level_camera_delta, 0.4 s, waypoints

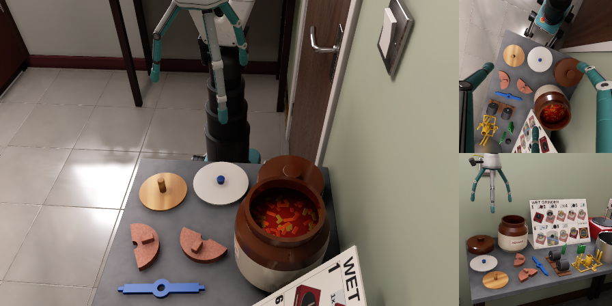R -45 372 534, 0 100 0, 98 0 -22, 175, tips 0 -96 200, 83 48 200, -83 48 200. Camera 703, -1 72 70, 100 2 0

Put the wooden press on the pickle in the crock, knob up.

R490520502500490500486t500512500i490494500m510494500
